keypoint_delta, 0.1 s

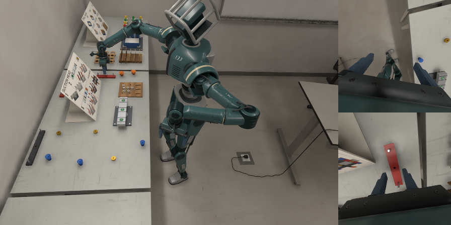R -430 1057 1438, 0 100 -1, -6 1 100, 42. L 80 880 660, 0 100 0, -94 0 35, 110. Base. Camera 1970, 5 72 69, 100 -7 0

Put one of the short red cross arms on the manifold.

R500522500499501501498500501 L500500500
